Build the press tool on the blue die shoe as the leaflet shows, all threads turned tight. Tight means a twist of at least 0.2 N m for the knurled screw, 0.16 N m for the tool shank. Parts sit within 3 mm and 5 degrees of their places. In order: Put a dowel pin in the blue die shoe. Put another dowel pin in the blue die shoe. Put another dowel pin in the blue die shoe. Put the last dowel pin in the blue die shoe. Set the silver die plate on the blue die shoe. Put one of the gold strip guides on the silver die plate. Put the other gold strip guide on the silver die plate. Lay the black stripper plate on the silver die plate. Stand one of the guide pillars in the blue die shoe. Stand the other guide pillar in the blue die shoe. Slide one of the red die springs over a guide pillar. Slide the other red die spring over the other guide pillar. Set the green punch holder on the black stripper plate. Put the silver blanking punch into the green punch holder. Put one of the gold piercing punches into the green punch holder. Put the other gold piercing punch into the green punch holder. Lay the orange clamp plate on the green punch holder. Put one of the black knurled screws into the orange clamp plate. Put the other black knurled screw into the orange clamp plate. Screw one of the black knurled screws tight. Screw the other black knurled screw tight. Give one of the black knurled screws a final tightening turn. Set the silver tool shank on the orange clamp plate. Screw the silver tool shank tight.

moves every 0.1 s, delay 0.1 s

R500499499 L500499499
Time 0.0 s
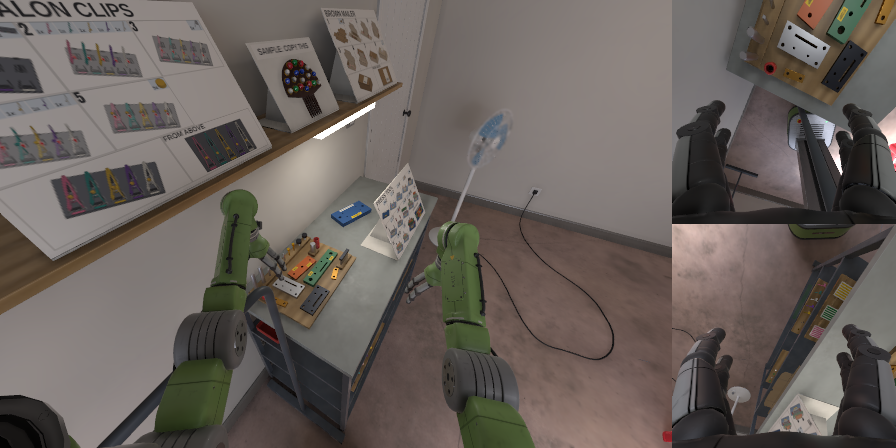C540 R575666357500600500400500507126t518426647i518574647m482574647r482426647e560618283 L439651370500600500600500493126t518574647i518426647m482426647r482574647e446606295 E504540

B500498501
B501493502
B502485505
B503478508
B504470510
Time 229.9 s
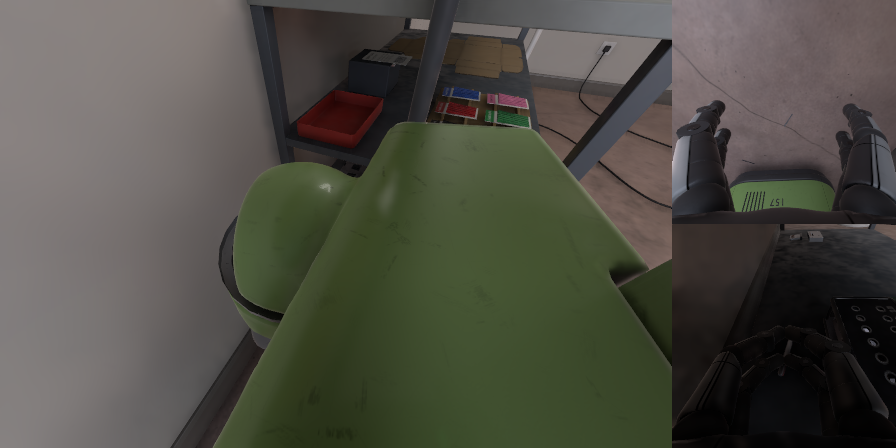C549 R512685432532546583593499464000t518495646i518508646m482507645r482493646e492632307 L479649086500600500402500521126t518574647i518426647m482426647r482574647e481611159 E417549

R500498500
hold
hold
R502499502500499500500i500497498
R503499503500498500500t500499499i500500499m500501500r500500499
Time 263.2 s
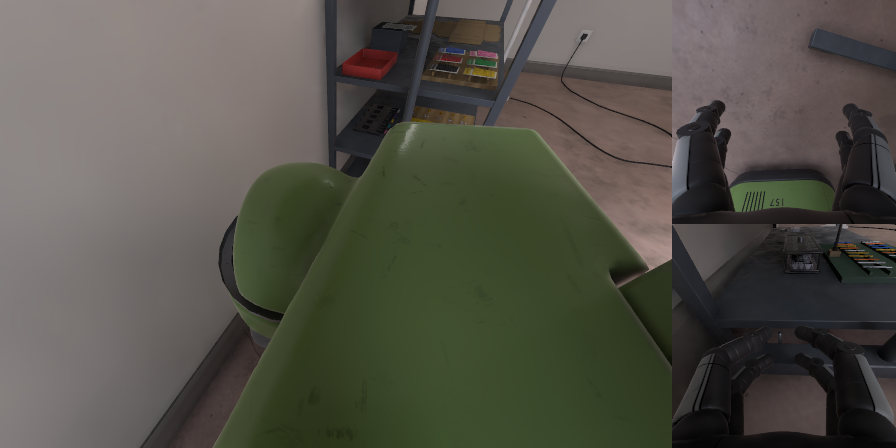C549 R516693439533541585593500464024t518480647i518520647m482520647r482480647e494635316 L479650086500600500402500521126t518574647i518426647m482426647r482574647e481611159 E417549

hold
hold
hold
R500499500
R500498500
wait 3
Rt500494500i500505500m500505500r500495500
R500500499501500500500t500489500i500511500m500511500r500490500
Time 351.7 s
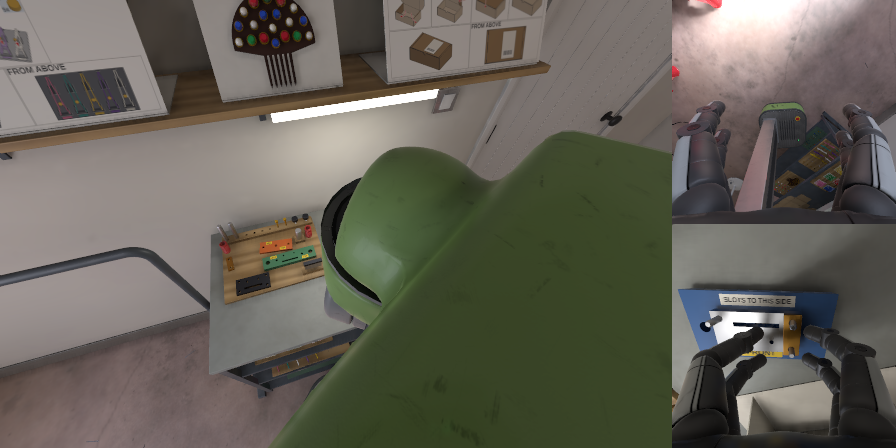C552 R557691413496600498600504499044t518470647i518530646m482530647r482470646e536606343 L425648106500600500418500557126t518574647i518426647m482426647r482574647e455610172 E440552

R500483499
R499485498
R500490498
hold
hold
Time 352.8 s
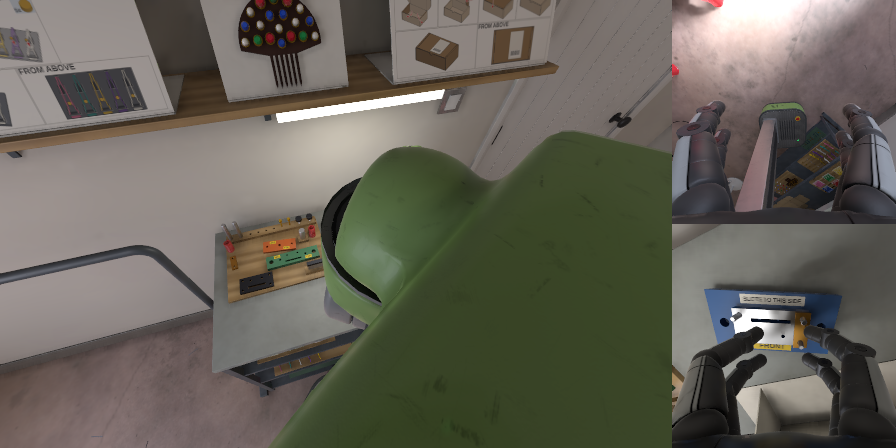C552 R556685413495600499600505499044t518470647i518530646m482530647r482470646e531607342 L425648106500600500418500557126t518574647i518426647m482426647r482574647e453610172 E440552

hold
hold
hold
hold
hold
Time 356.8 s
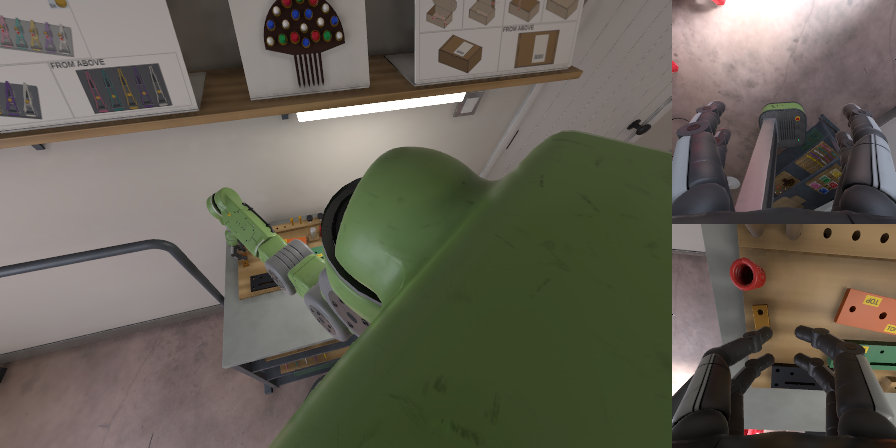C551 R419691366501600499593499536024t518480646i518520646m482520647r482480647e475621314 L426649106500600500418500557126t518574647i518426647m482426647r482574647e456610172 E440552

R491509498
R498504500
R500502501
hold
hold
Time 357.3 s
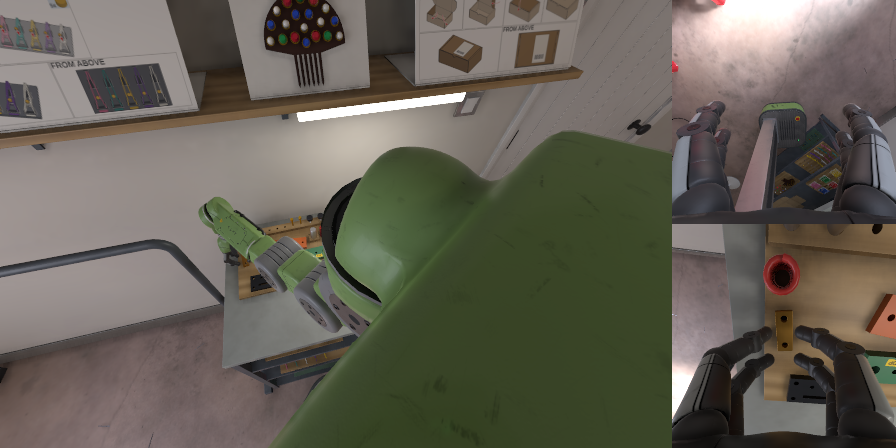C551 R413696364500600500593500537024t518480646i518520646m482520647r482480647e470619315 L426649106500600500418500557126t518574647i518426647m482426647r482574647e456610172 E440552

hold
hold
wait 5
R502499500
hold
R502500500
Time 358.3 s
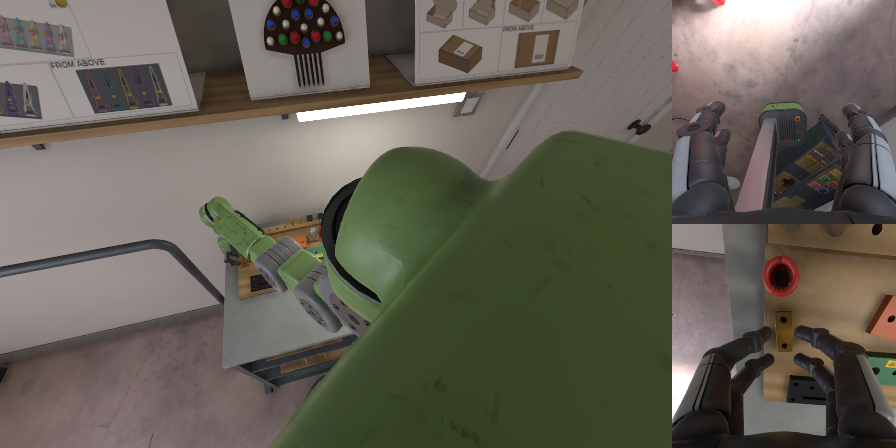C551 R413696364500600500593500537024t518480646i518520646m482520647r482480647e471619315 L426649106500600500418500557126t518574647i518426647m482426647r482574647e456610172 E440552

hold
hold
R501503500500499500500
R501508500
R501510500
R501509500
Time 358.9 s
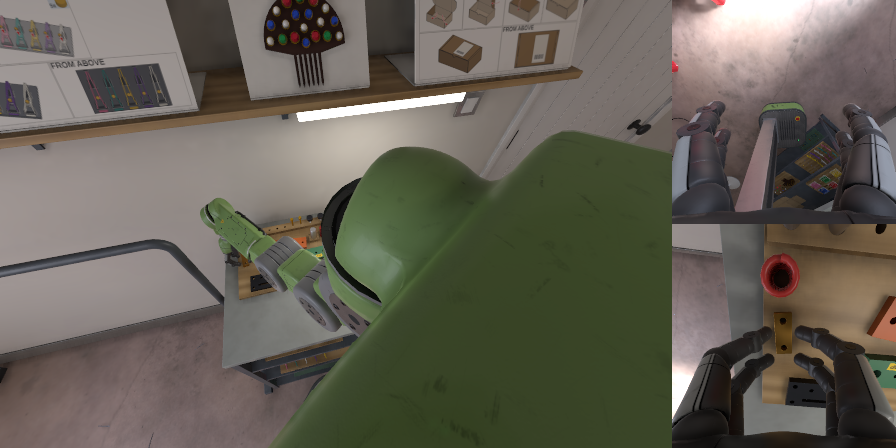C551 R413698365500600500593500538024t518480646i518520646m482520647r482480647e470619315 L426649106500600500418500557126t518574647i518426647m482426647r482574647e456610172 E440552

R501505500
hold
hold
Rt500503500i500498500m500497500r500503500
Rt500505500i500495500m500495500r500506500
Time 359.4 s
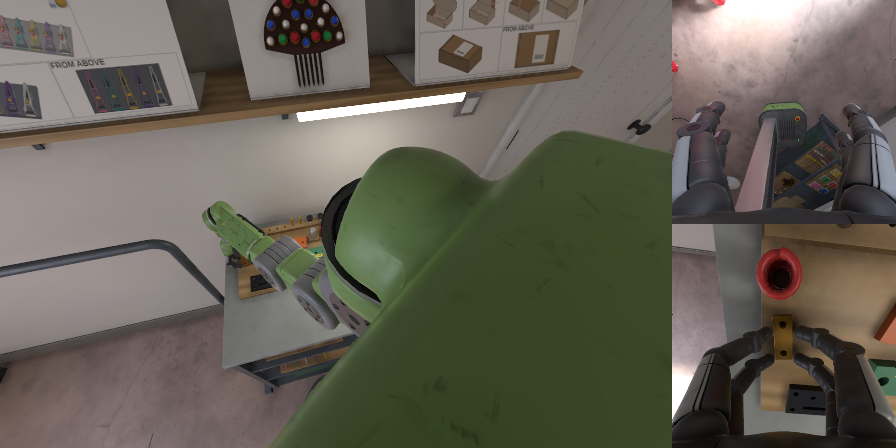C551 R413701364500600500593500537024t518480646i518520646m482519647r482480647e470620315 L426649106500600500418500557126t518574647i518426647m482426647r482574647e456610172 E440552

hold
Rt501500500i500495500m500495500r500506500
Rt500501500i500499500m500499500r500502499
Rt500505498i500493497m500492497r500508496
Rt500507498i500492497m500491497r500510496
R501499500m500491497
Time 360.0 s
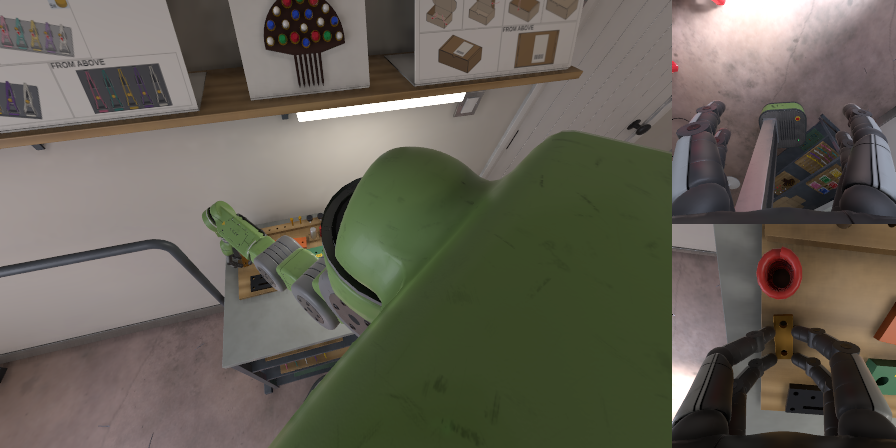C551 R413701365500600500593500537016t519484647i518516647m482516647r482484647e470620315 L426649106500600500418500557126t518574647i518426647m482426647r482574647e456610173 E440552

Rt500504499i500494498r500507498
R501500500t500503499i500494498m500493497r500509497
R501499500i500492497m500491496r500510496
R501498500t500504498i500491497m500490496r500511496
R501497500t500505498i500490496m500489495r500513495
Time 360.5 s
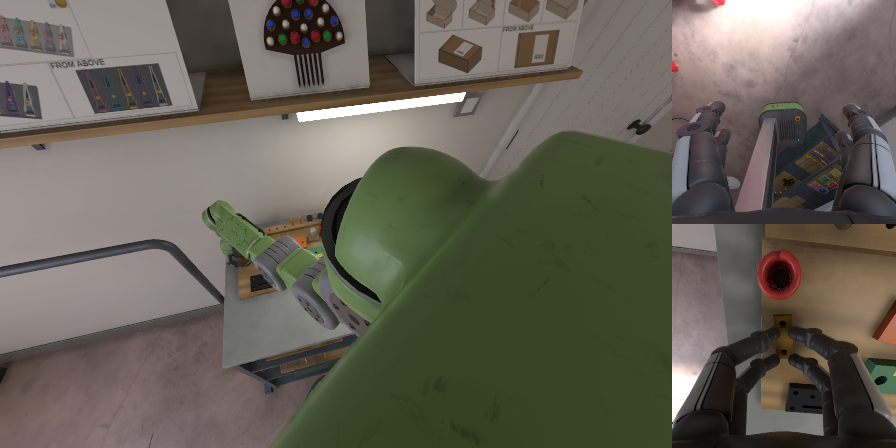C551 R413700365500600500593500538007t519489645i518512645m482512646r482487646e470619315 L426649106500600500418500557126t518574647i518426647m482426647r482574647e456610172 E440552

R501495500t500506497i500488495m500487494r500514494
R501494500t500507497m500486494r500516494
R501493500t500508496i500486493m500485493r500517492
R501493500
R501494500i500486494
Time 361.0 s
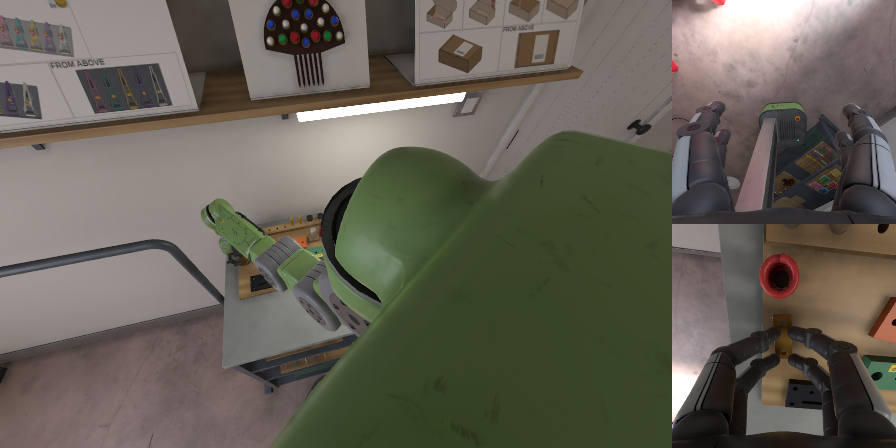C551 R413698365500600500593500537007t519489645i518512645m482512646r482487646e470620315 L426648106500600500418500557126t518574647i518426647m482426647r482574647e456610172 E440552

hold
hold
hold
R509493502500501500500
R520487505500502500500
R533483511500503500500
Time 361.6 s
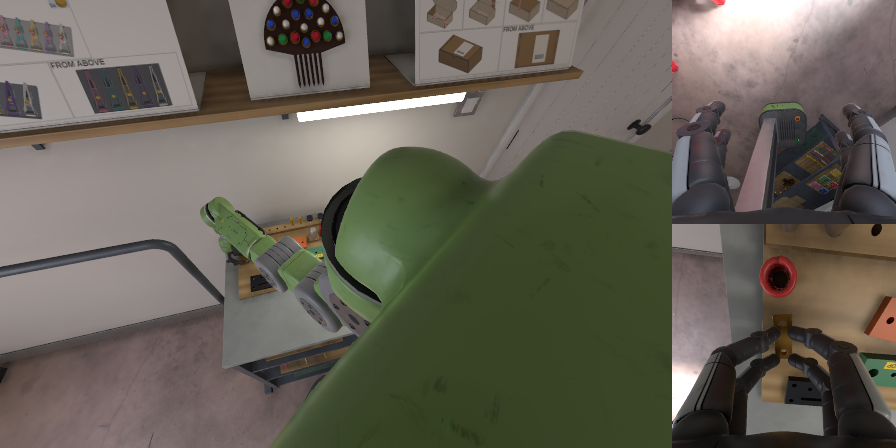C552 R414696365500600500593500537007t519489645i518512645m482512646r482487646e472620315 L426649106500600500418500557126t518574647i518426647m482426647r482574647e456610172 E440552

R545483514500504500500
R551483517499505500500
R553485517499506500500
R553486518500506500500
R554487518500506500500
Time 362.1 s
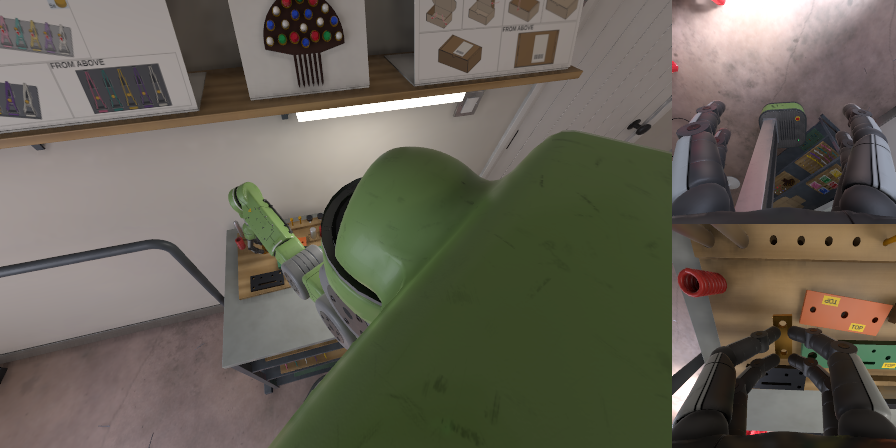C551 R436687372499600500596501530007t519489645i518512645m482512646r482487646e485625312 L425648106500600500418500557126t518574647i518426647m482426647r482574647e456610172 E440552

R554486518500505499500
R554487517500505499500
R554487517500506499500
R554487517499506500500
R554487518499506500500
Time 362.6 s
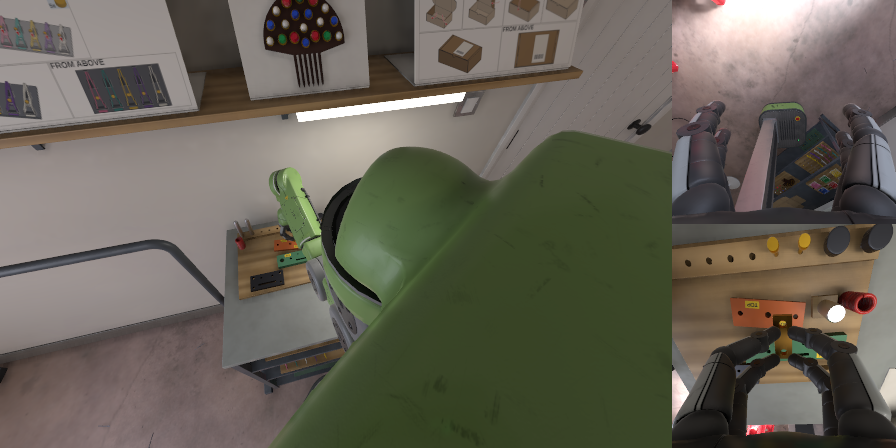C551 R464681382498600501598502520007t519489645i518512645m482512646r482487646e498625312 L425648106500600500418500557126t518574647i518426647m482426647r482574647e456610172 E440552

R554487518500505500500
R554486517500505499500
R554486517500506499500
R553486517500506500500
R553487517500505500500
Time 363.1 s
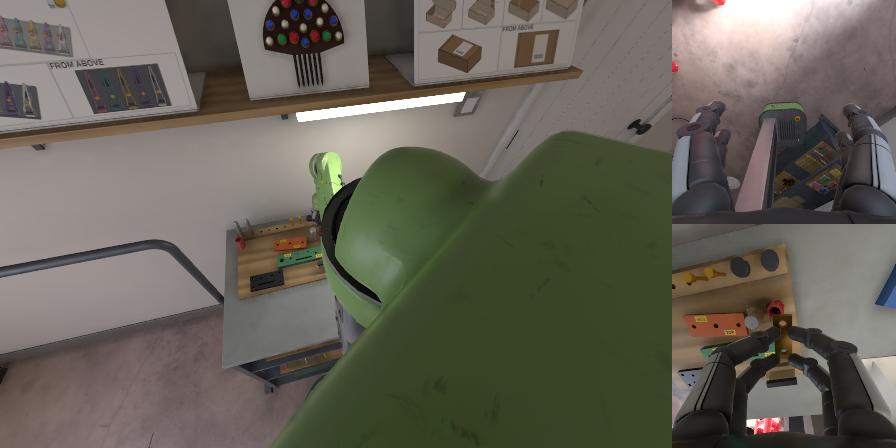C552 R493674391497600500600503509007t519489645i518512645m482512646r482487646e507622316 L425648106500600500418500557126t518574647i518426647m482426647r482574647e456610172 E440552

R553486517501505500500
R552486517501506499500
R553488517500506499500
R553490517500505500500
R554495517501505500500
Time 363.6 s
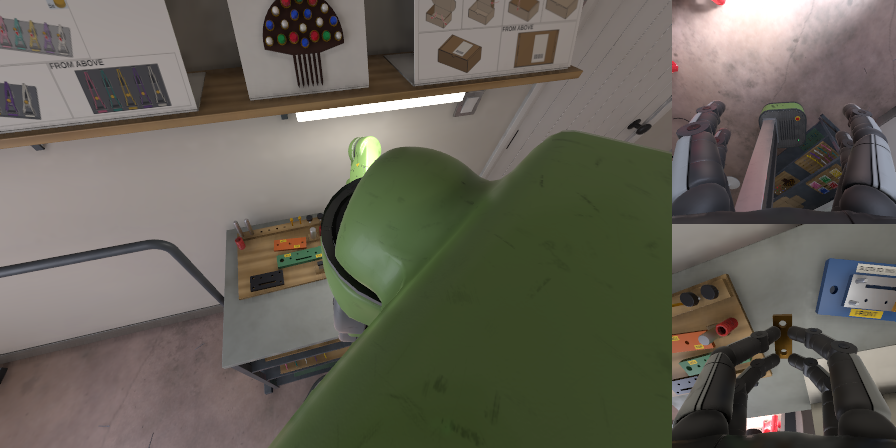C552 R521667401497600501600503499007t519489645i518512645m482512646r482487646e517616325 L425648106500600500418500557126t518574647i518426647m482426647r482574647e456610172 E440552

R552503516501506500500
R548516514501505500500
R541528513501504499500
R528536508501503499500
R515537504
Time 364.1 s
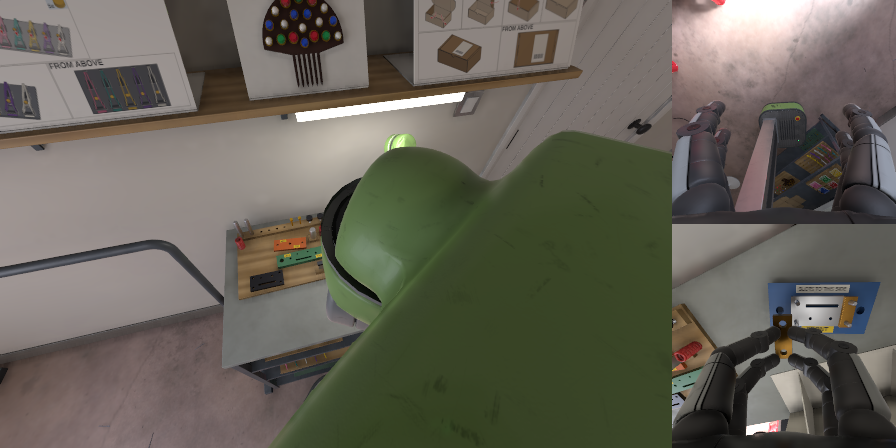C552 R547673410496600501599504490007t519489645i518512645m482512646r482487646e529611335 L425648106500600500418500557126t518574647i518426647m482426647r482574647e455610172 E440552

R505528501
R500515500
R499507499
R499503499501501500500
hold
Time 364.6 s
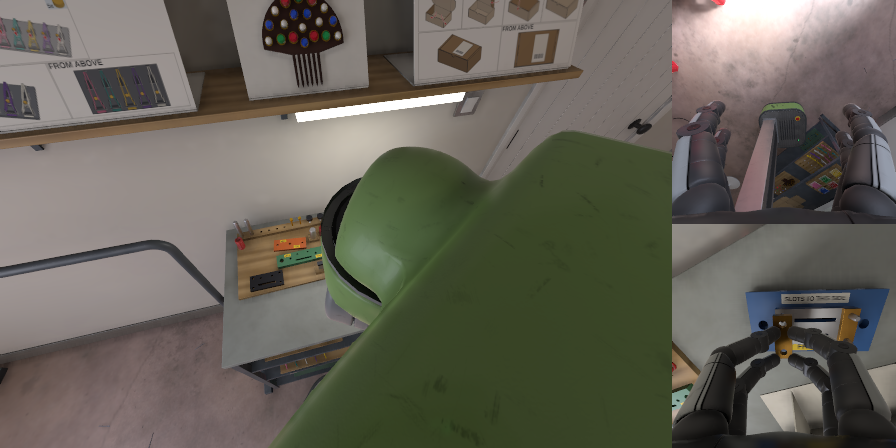C552 R551685411497600501599503489006t519489645i518512645m482512646r482487646e531612337 L425648106500600500418500557126t518574647i518426647m482426647r482574647e455610172 E440552

hold
hold
hold
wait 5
R499499498
hold
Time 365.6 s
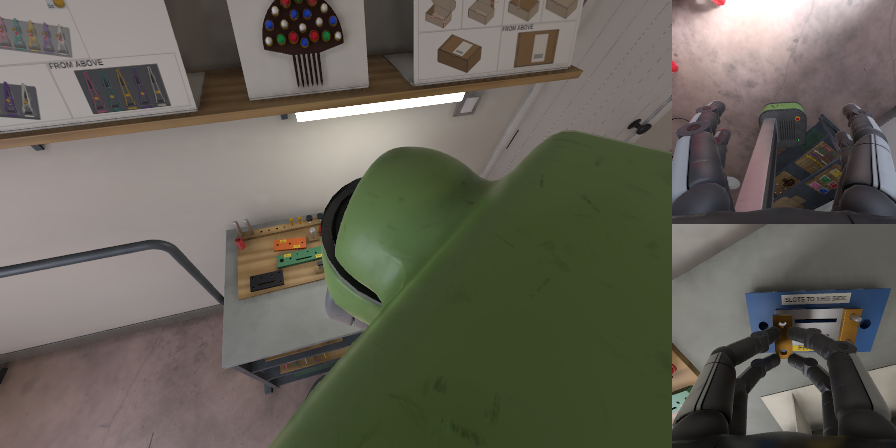C552 R551686411497600502599504488006t519489645i518511645m482512645r482488646e531613337 L425648106500600500418500557126t518574647i518426647m482426647r482574647e455610172 E440552

hold
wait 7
R500500499
R500501499500501501500
R500503499500501502500
R500503499
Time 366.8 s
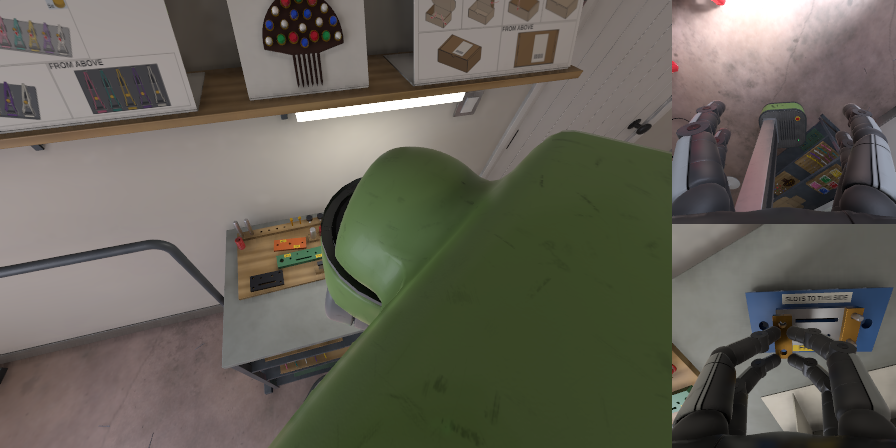C552 R551686411496600502599504487006t519489645i518511645m482508644r482492644e531613337 L425648106500600500418500557126t518574647i518426647m482426647r482574647e455610172 E440552

R500503499t500506498i500492496m500490496r500510496
R500503500t500495504i500506504m500505504r500494504
Rt500498504i500503504m500502504r500497504
Rt500500502i500502503m500501502r500499503
Rt500504500i500499502m500497501r500502501
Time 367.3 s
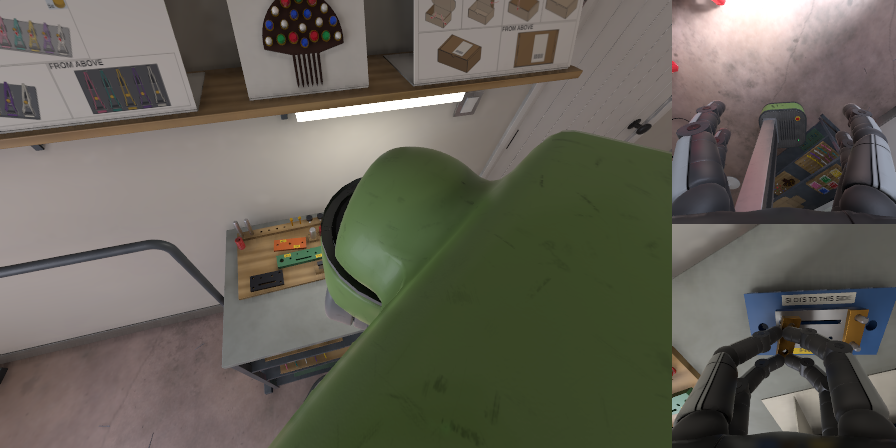C552 R551688411495600502599505487001t519490646i518507645m482509646r482492645e532613337 L425648106500600500418500557126t518574647i518426647m482426647r482574647e455610172 E440552

R500499499t500505500i500497501m500495500r500504500
Rt500502499i500499499m500498499r500502499
Rt500507497i500490496m500490496r500510496
Ri500491496
R500497500
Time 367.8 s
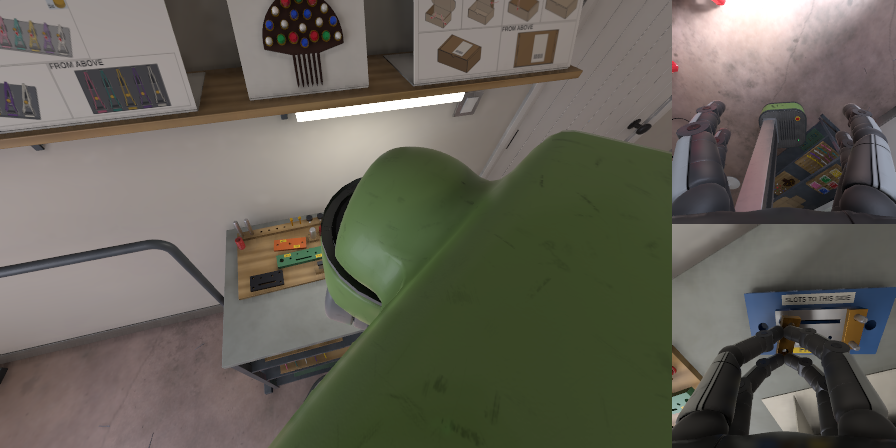C552 R551688411495600502599505487000t519493647i518507646m482507647r482493647e532613337 L425648106500600500418500557126t518574647i518426647m482426647r482574647e455610172 E440552

R500496499t500507497i500490496m500490496r500510496
R500495499i500489495m500489495r500511495
R499497499499497497500t500508496i500488494m500488494r500513494
R499497500499494495500t500509496i500487494m500487494
R500498500499495496500t500502498i500495497m500495496r500505496
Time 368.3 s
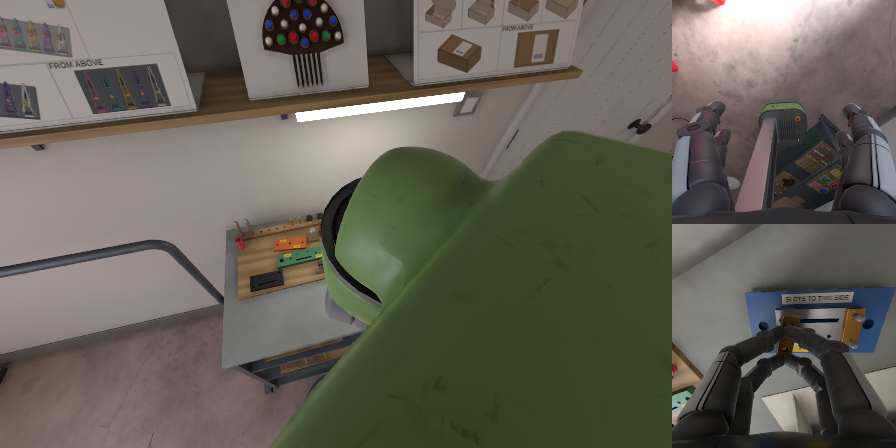C552 R551687411496600501599504489000t519494646i518506646m482506646r482494646e531613337 L425648106500600500418500557126t518574647i518426647m482426647r482574647e455610172 E440552

Rt500487500i500512500m500512500r500488500
Rt500479501i500524501m500524501r500476501
Rt500481501i500525501m500525501r500475501
Rt500484501
Rt500491500
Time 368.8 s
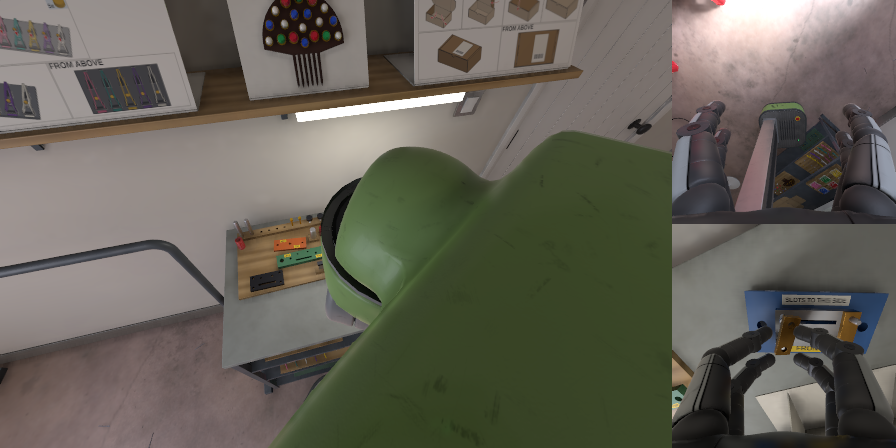C552 R551686411500600500600500493031t519477647i518523647m482523647r482477647e530612338 L425648106500600500418500557126t518574647i518426647m482426647r482574647e455610172 E440552

hold
hold
Ri500501500
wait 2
R499503499500499500500
R499507499500498500500
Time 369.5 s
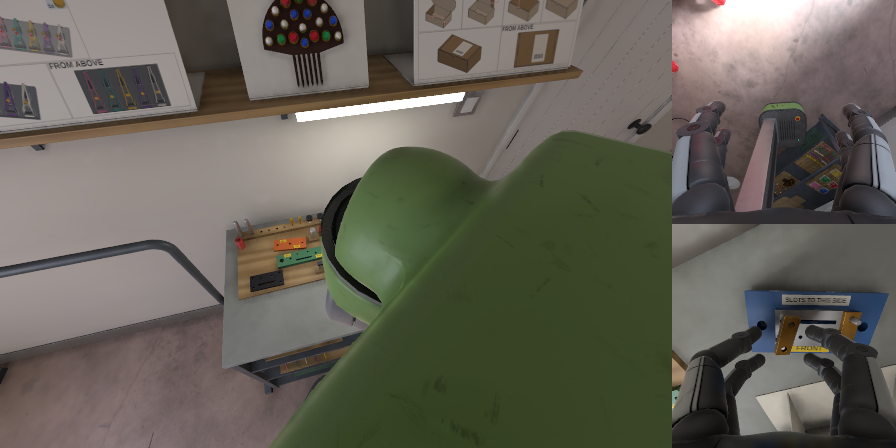C552 R551687411500600500600500493048t519468647i518532646m482532647r482468646e530612338 L425648106500600500418500557126t518574647i518426647m482426647r482574647e455610172 E440552

R499509500
R499509500
R499508500
R499506499
R498503499
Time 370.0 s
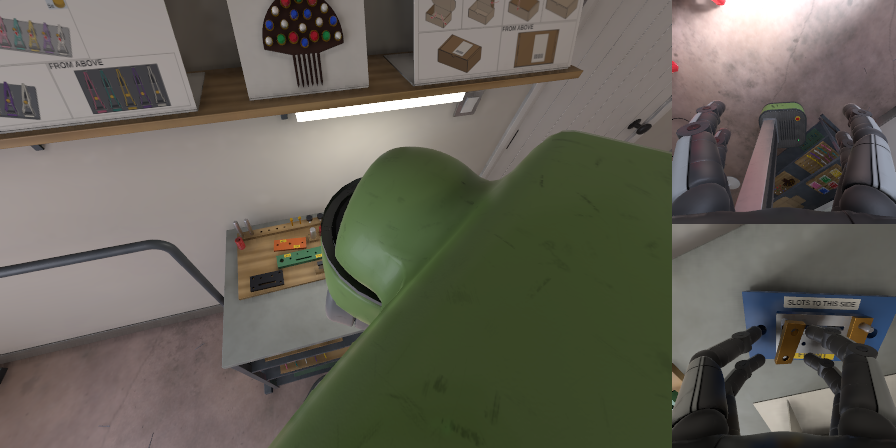C552 R550692411500600500600500495048t519468647i518532646m482532647r482468646e530612339 L425648106500600500418500557126t518574647i518426647m482426647r482574647e455610172 E440552

R497500499
R497499500
R497499500
R497499499
R497498499
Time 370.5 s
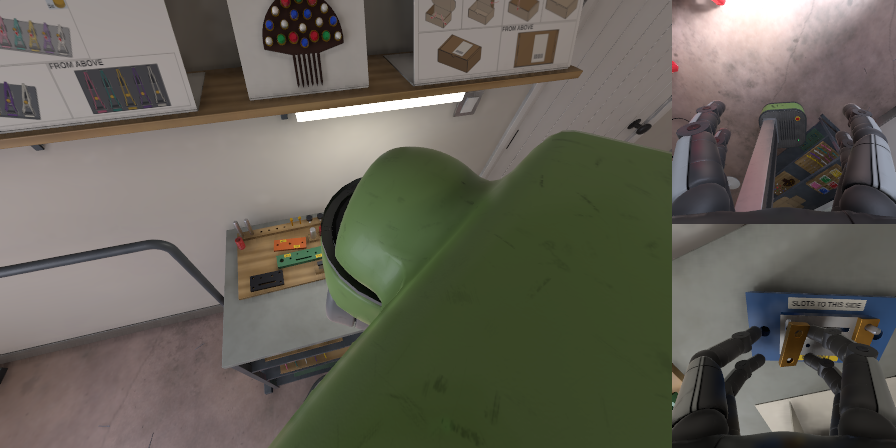C552 R549692412500600500600500495048t519468647i518532646m482532647r482468646e530612339 L425648106500600500418500557126t518574647i518426647m482426647r482574647e455610172 E440552

R498498499
R498498499
R498498499
R498498500
hold
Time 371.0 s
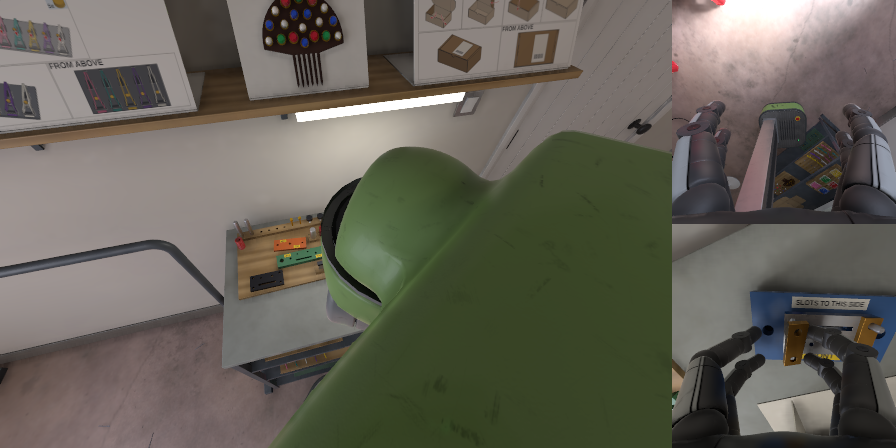C552 R548692411500600500600500495049t519468647i518532646m482532647r482468646e529613339 L425648106500600500418500557126t518574647i518426647m482426647r482574647e455610172 E440552

hold
hold
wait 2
R501498499
R502497499
R503497498
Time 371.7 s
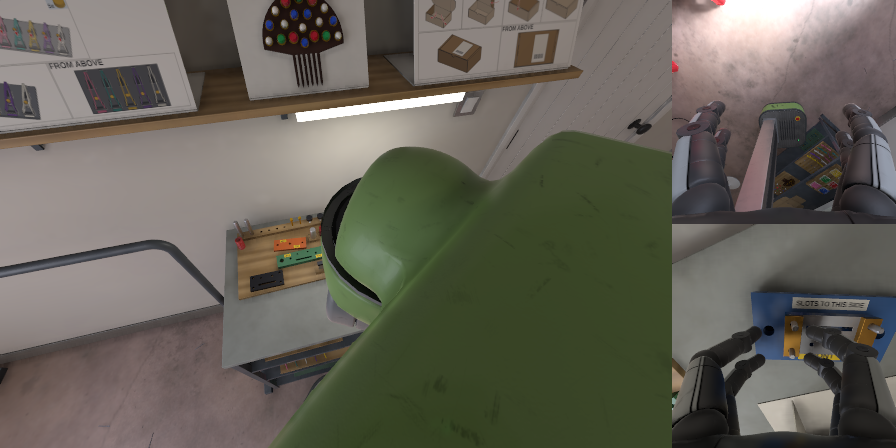C552 R548691412500600500600500495049t519468647i518532646m482532647r482468646e529613339 L425648106500600500418500557126t518574647i518426647m482426647r482574647e455610172 E440552

R502497498
R501498499
hold
hold
R499489499t500497500i500502500m500503500r500497500
R495478497500501500500t500492500i500508500m500508500r500491500
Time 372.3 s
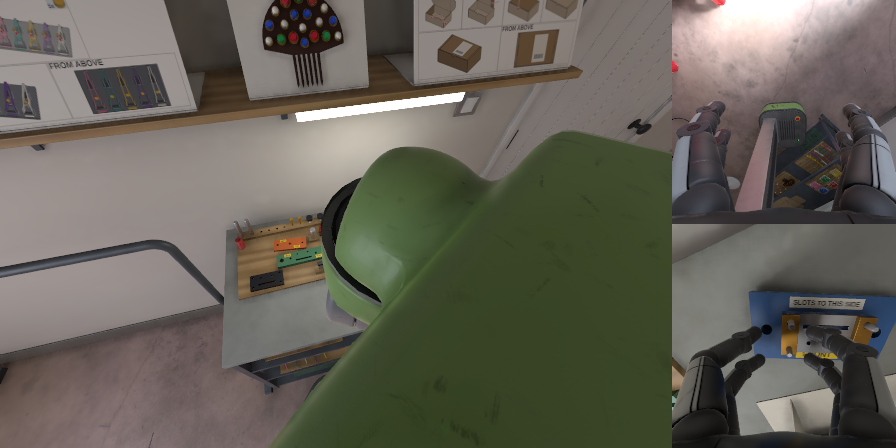C552 R549691412500600500600500495049t519468647i518532646m482532647r482468646e529613339 L425648106500600500418500557126t518574647i518426647m482426647r482574647e455610172 E440552

R484469493500505500500t500491500i500509500m500509500r500490500
R472467488500509500500
R460474485500512500500m500504500
R452485482499515500500r500499500
R448495480499516500500
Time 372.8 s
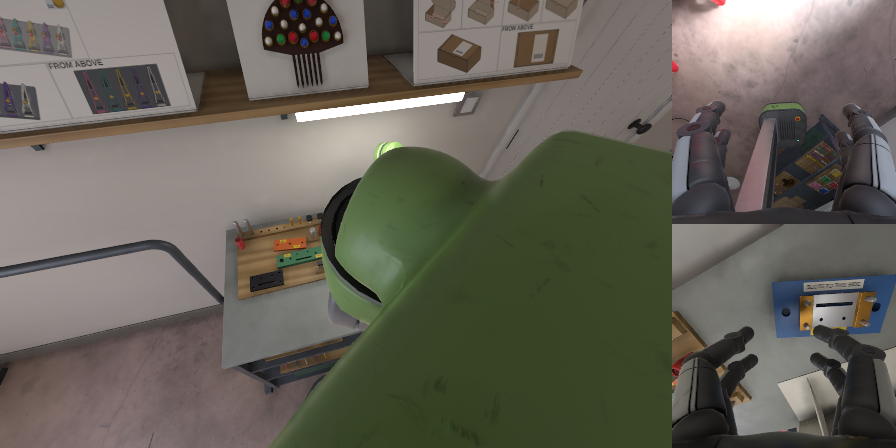C552 R538677408500600501599500483066t519459647i518541646m482541647r482459646e523616331 L425648106500600500418500557126t518574647i518426647m482426647r482574647e455610172 E440552

R448501480499516500500
R449506480499516500500
R449508479499516501500
R450508477499516501500
R451507476499516501500
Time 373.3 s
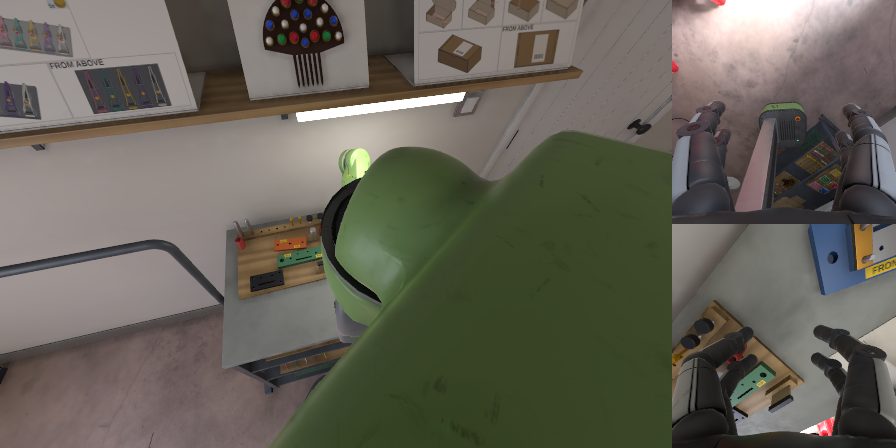C552 R511677397501600501589500455067t519459647i518541646m482541647r482459646e512623320 L425648106500600500418500557126t518574647i518426647m482426647r482574647e456610172 E440552

R453507474500515501500
R454507473500515501500
R454507471499515500500
R455506470499515500500
R457507469500515501500
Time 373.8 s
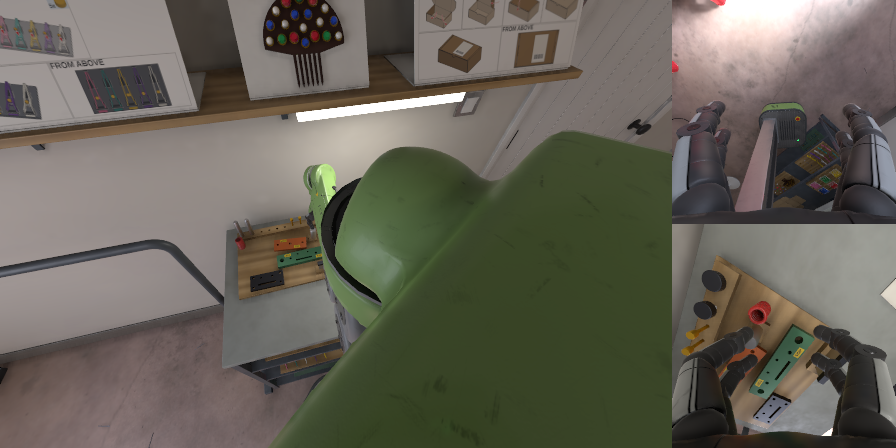C551 R485681384501600500573500431067t519459647i518541646m482541647r482459646e505629310 L425648106500600500418500557126t518574647i518426647m482426647r482574647e456610173 E440552

R458507467500514501500
R458507466500514501500
R459506465499514501500
R460507465499514501500
R460509465499514501500
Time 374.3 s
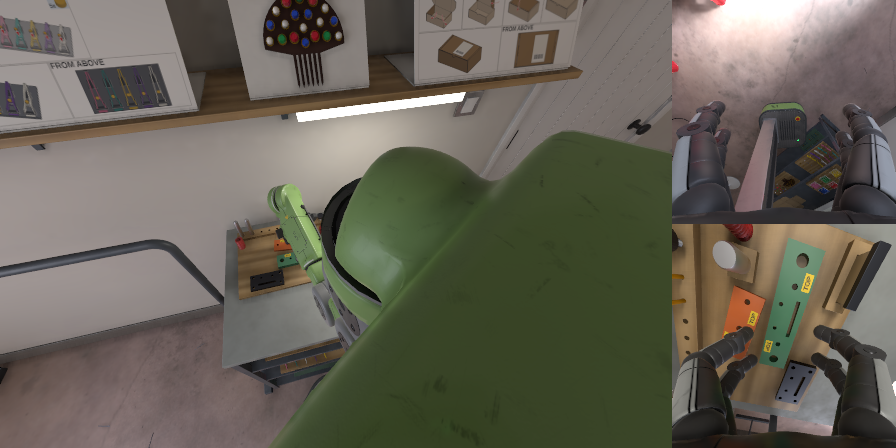C551 R462685366501600501552500414067t519459647i518541646m482541647r482459646e500633300 L425648106500600500418500557126t518574647i518426647m482426647r482574647e456610173 E440552

R460511466500514501500
R462512467500514501500
R468516471499512501500
R475517478499509501500
R485514487500505501500
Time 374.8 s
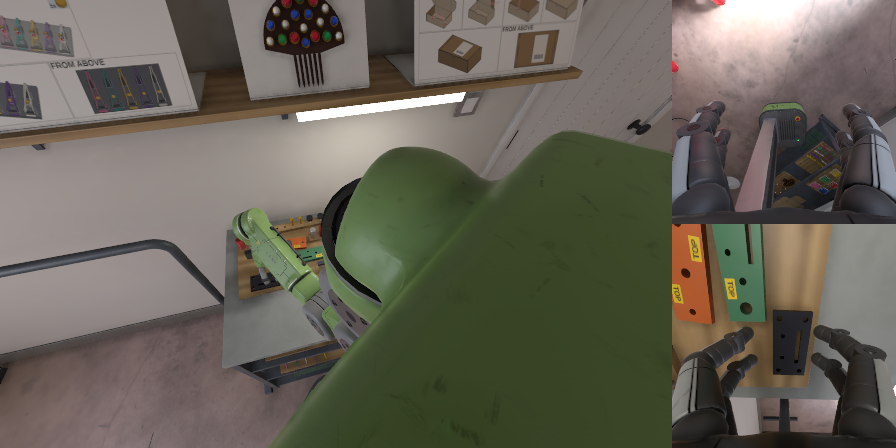C551 R441692348501600500529500404067t519459647i518541646m482541647r482459646e496637295 L425649106500600500418500557126t518574647i518426647m482426647r482574647e456610173 E440552

R494509495500502501500
R500505499
R502502501
hold
R501500500
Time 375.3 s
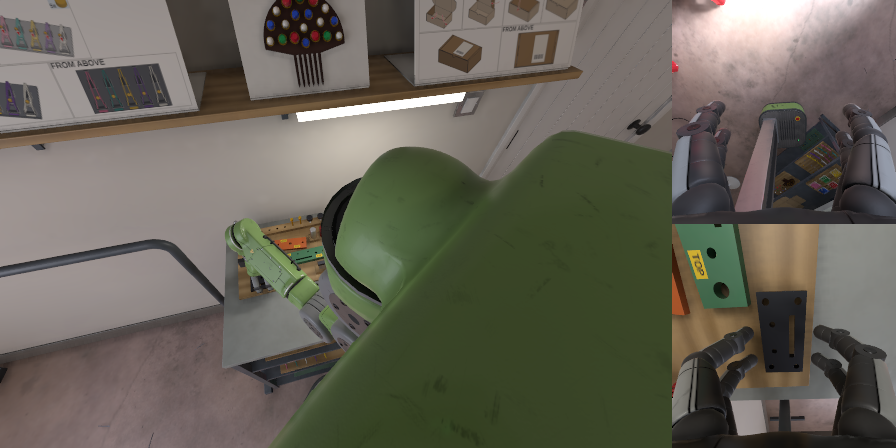C551 R437696345500600500524500403067t519459647i518541646m482541647r482459646e495637294 L425649106500600500418500557126t518574647i518426647m482426647r482574647e456610173 E440552

hold
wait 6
R502500501
hold
hold
hold
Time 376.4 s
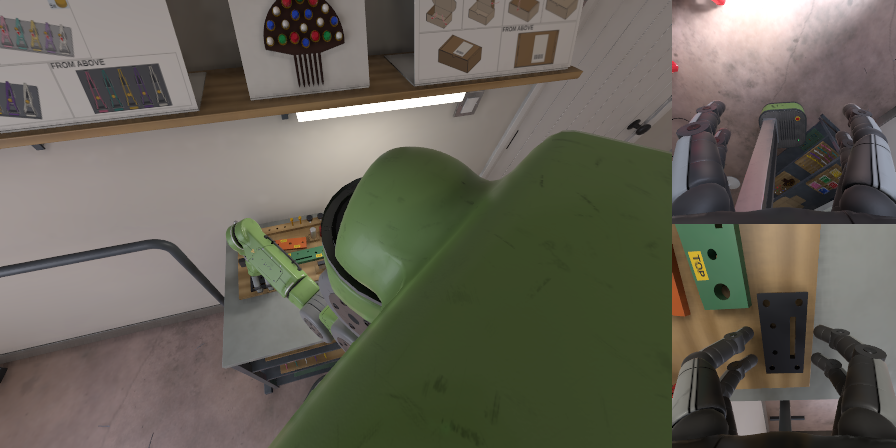C551 R437697345500600500524500403067t519459647i518541646m482541647r482459646e495637294 L425649106500600500418500557126t518574647i518426647m482426647r482574647e456610173 E440552

R502504500
R502509501
R501512501
R501511500
hold
R501502500
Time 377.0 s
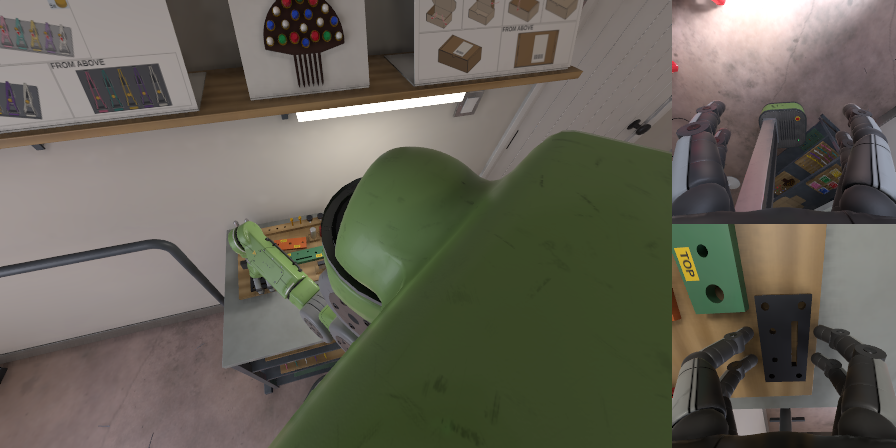C551 R438701345500600500524500403067t519459647i518541646m482541647r482459646e495638294 L425649106500600500418500557126t518574647i518426647m482426647r482574647e456610173 E440552

hold
Rt500503500i500497500r500503500
Rt500508500i500492500r500508500
Rt500512500i500488500r500512500
Rt500512500i500500501r500512500
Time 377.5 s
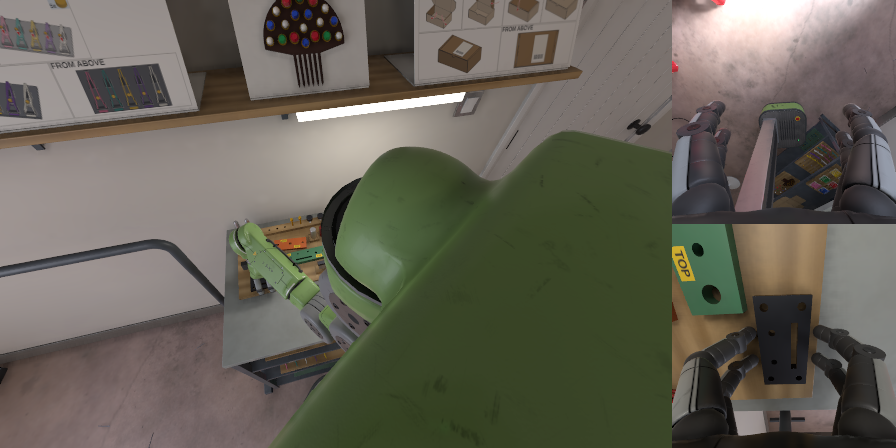C551 R437702345500600500524500403063t519461647i518541646m482542647r482460646e495638294 L425649106500600500418500557126t518574647i518426647m482426647r482574647e456610173 E440552

Rt500500499i500501500r500507500
Rt500505498i500490498m500490499r500507498
R501500500t500504498i500487498m500488499r500506498
Rt500509499i500484498m500486499r500510498
R501499501i500484498r500511498
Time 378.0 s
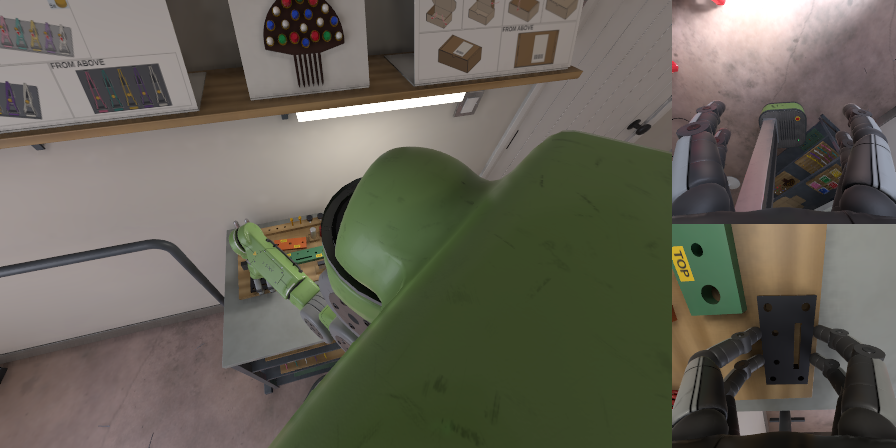C551 R438702345500600500524500403054t519468646i518539646m482538646r482468646e495638294 L425649106500600500418500557126t518574647i518426647m482426647r482574647e456610173 E440552

R501498501t500509498m500486498r500513497
R501497501t500510498i500484498m500485498r500514497
R501494501t500511497i500483497m500484497r500516497
R501491500t500512497i500481497m500482497r500517496
R500490500t500513496i500480496m500481496r500518495
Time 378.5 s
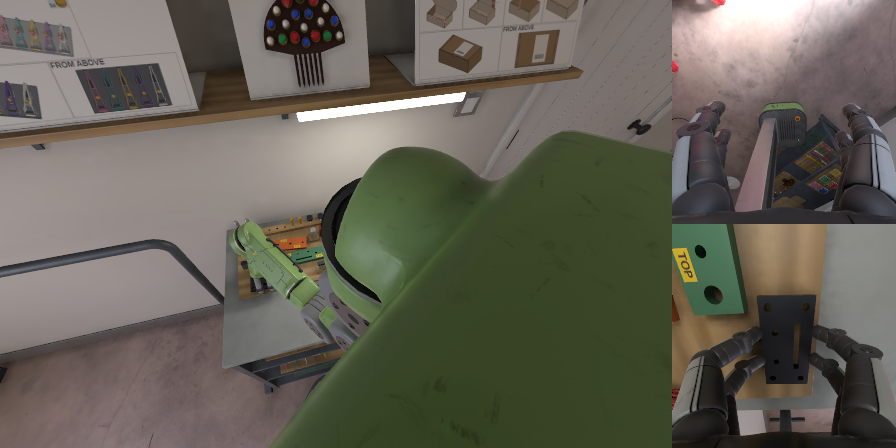C552 R438701345500600500524500403053t519469646i518538647m482537647r482468646e495638294 L425648106500600500418500557126t518574647i518426647m482426647r482574647e456610172 E440552

R500492499t500514496i500479496m500480496r500520495
R500492500t500515496i500477495m500478495r500521494
R501495500
Rt500517495i500474494m500475494r500523493
Rt500518495i500473494m500474494r500525493
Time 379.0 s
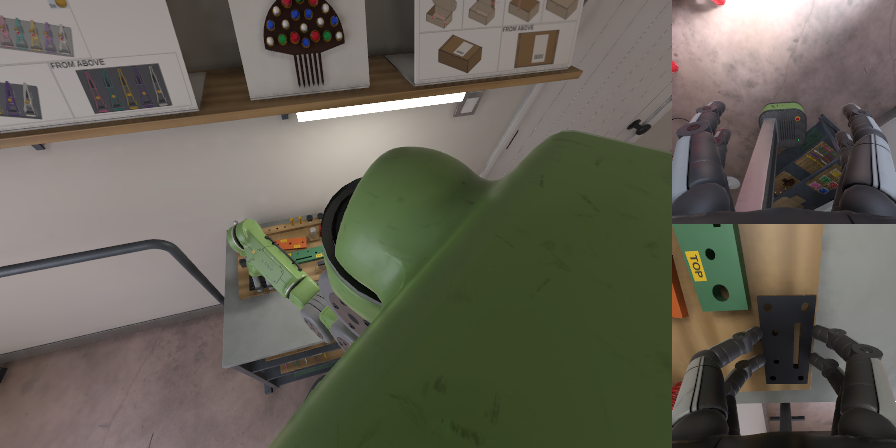C551 R438698345500600500524500403052t519469646i518538647m482537647r482469646e495638294 L425649106500600500418500557126t518574647i518426647m482426647r482574647e456610172 E440552

R501497500500501500500i500472493m500473493r500526492
R504495500500504500500t500518495i500471492m500473492r500524492
R507496500500507500500t500491504i500508504m500508504r500487505
R510495500500511500500
R508496500500509500500t500487505r500482507
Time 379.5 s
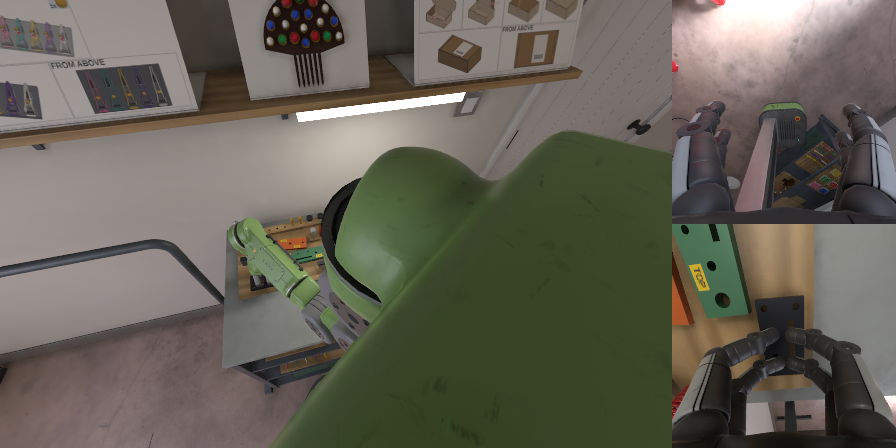C551 R439696345500600500517500401014t519484644i518514643m482515643r482488642e496638294 L425649106500600500418500557126t518574647i518426647m482426647r482574647e456610173 E440552

R504498500500504500500m500506502
R501500500
R501500500
hold
Rt500499500i500501500m500501500r500498500
Rt500493500i500507500m500507500r500493500
Rt500488500i500512500m500512500r500487500
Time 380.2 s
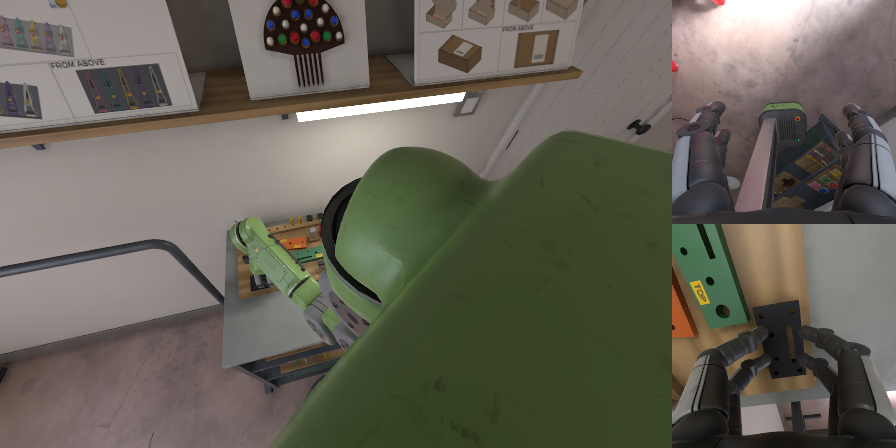C551 R440695345500600500511500401034t519475647i518525646m482525646r482475646e497638293 L425649106500600500418500557126t518574647i518426647m482426647r482574647e456610173 E440552

Rt500485500i500515500m500515500r500485500
hold
Ri500507500m500507500
hold
hold
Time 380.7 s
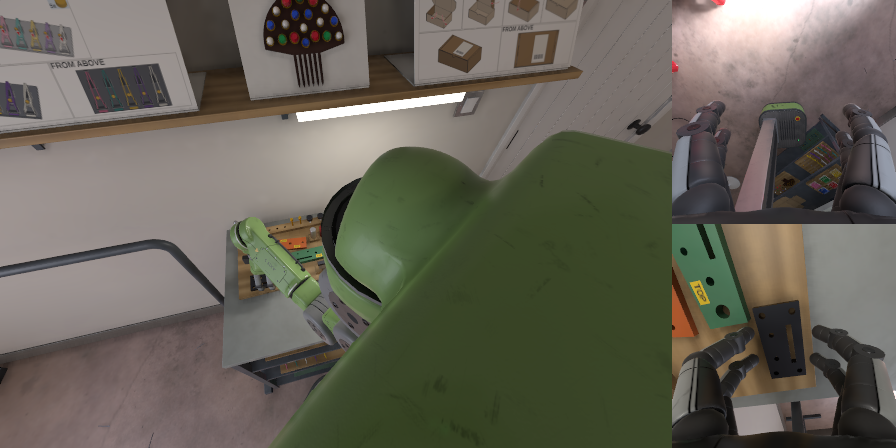C551 R440695345500600500511500401065t519459647i518540646m482540646r482460646e497638293 L425649106500600500418500557126t518574647i518426647m482426647r482574647e456610173 E440552

hold
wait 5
R500500500500504500500t500496500i500504500m500504500r500496500
R500500500500508500500t500491500i500510500m500510500r500490500
R500500500500512500500t500486500i500515500m500515500r500485500
R500500500500516500500t500483500i500518500m500517500r500482500
